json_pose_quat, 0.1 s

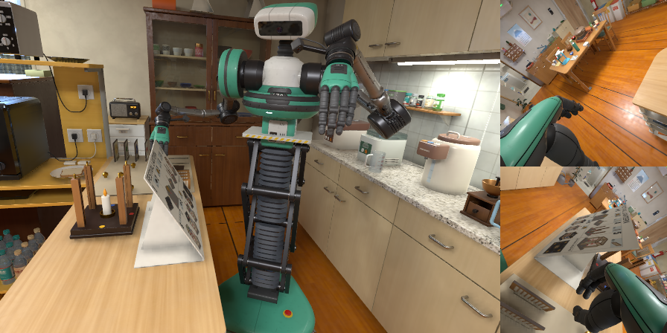R 138 -470 996, 5 -9 -100, 89 46 0, 18, tips 15 30 124, 24 63 125, 7 63 125, -10 40 66, -21 39 59. L 535 167 1268, 0 0 -100, -100 0 0, 96, tips 15 12 123, 21 -106 124, 4 -106 125, -13 -107 122, -28 -104 102. Base. Camera 1182 142 1367, -93 -20 -32, -23 97 6
{"right": {"position": [0.138, -0.470, 0.996], "rotation": [0.042, 0.521, 0.852, -0.026], "gripper": 0.018, "thumb": [0.015, 0.030, 0.124], "index": [0.024, 0.063, 0.125], "middle": [0.007, 0.063, 0.125], "ring": [-0.010, 0.040, 0.066], "little": [-0.021, 0.039, 0.059]}, "left": {"position": [0.535, 0.167, 1.268], "rotation": [0.001, 0.707, -0.707, -0.001], "gripper": 0.096, "thumb": [0.015, 0.012, 0.123], "index": [0.021, -0.106, 0.124], "middle": [0.004, -0.106, 0.125], "ring": [-0.013, -0.107, 0.122], "little": [-0.028, -0.104, 0.102]}, "base": [0.000, 0.000, 0.000]}

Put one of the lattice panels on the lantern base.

{"right": {"position": [0.115, -0.430, 0.967], "rotation": [0.016, 0.522, 0.853, -0.012], "gripper": 0.020, "thumb": [0.015, 0.029, 0.125], "index": [0.024, 0.064, 0.126], "middle": [0.007, 0.065, 0.125], "ring": [-0.010, 0.041, 0.066]}}
